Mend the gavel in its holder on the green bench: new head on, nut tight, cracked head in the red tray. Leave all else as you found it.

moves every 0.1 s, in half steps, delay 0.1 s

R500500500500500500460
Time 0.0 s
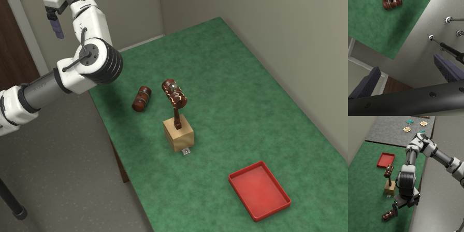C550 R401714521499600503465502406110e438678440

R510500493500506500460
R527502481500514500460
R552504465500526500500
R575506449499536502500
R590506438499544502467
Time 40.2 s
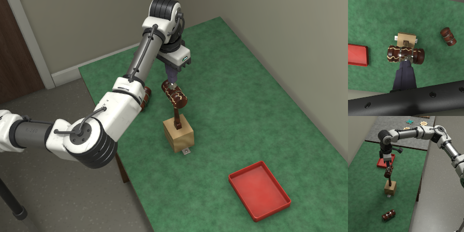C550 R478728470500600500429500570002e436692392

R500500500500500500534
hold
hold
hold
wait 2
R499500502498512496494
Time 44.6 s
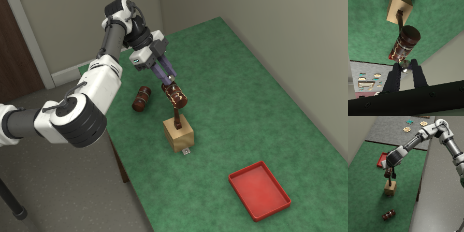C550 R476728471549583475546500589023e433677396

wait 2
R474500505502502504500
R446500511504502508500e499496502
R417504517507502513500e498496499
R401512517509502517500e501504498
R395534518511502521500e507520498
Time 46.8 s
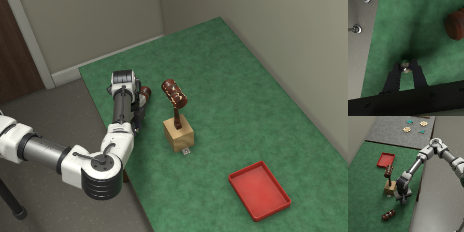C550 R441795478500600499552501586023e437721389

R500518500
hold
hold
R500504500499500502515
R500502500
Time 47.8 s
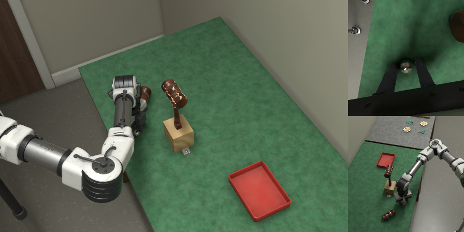C550 R441798478500600500552500586038e437722389

hold
R500474500
R500442500500506500540
R502410501504532495540
R502396501503558492540e499452489
R502388501506576492540
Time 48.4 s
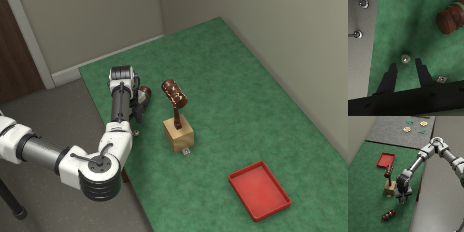C550 R441786479502600502563498578038e436718388

R503388502509582492540
R508390499512584491540
R512396497512584491540
R522402494513584493531e490448487
R532406492515582494500e488450486
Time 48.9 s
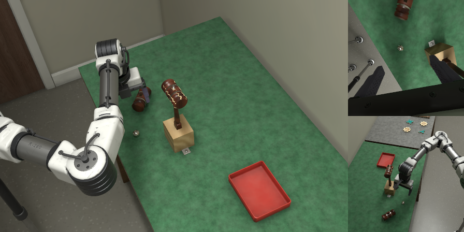C550 R443758478511599506598488517101e435706384

R543412487518582496500e485458481
R551422483520582497500e483468482
R561428479521582496500e482470481
R571436476521580496500e482472481
R584446473522580497500
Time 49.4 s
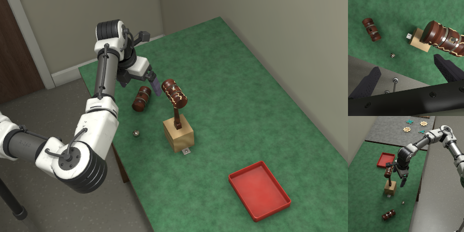C550 R456738474521597511584488446110e431696380

R589460473524576498500
R580490478521560499500
R564522489514540498500
R544550501506520499500e508524503
R530562508503508500500e510526507
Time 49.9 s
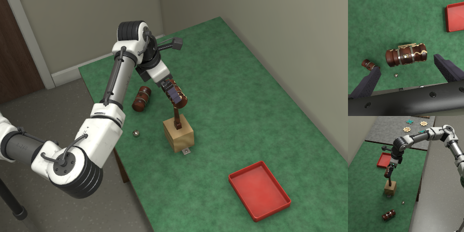C550 R475734469528595514545500411110e429696377

R520560507e506524502
R514548505500500500460e506526502
R508526503500498500460e503512502
R502510501500500500460e502506501
hold
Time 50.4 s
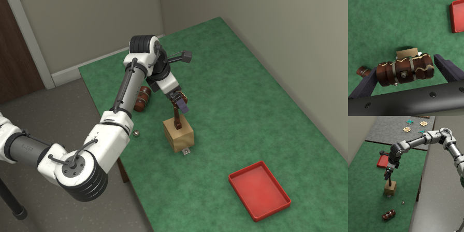C550 R479746471527595514544500410110e431702378

R499500502500500500460
R499500502500498500460
R500500500500500500490
R500500500500500500490
R500500500500500500490
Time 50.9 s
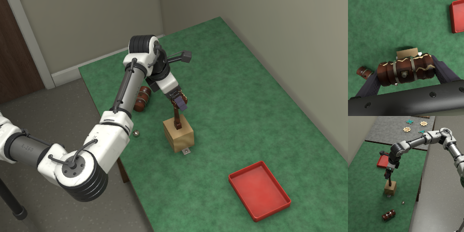C550 R478746471527595514544500410091e431702378

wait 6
R500480500
R500460500
R500436500
R499426502e498460509
R499430502e497460508
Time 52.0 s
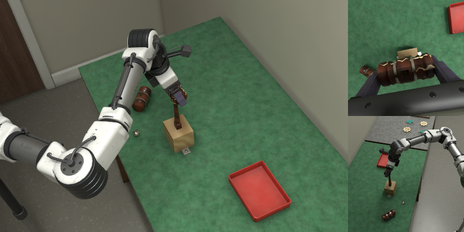C550 R479739471527595514544500410091e431699379

R500446500e496470505
R500470500
hold
hold
hold
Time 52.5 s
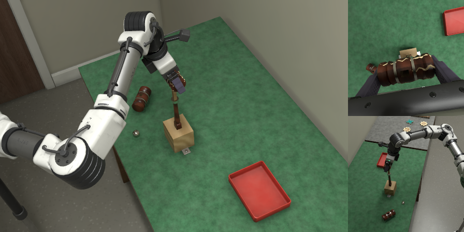C550 R479728471527595514544500410091e430693380

R517504485500502500500
R534508468500506500500
R556514447500508500500
R570516435500510500500e489512479
R578518429500512500500e491512483
R582520427500514500500e494512488
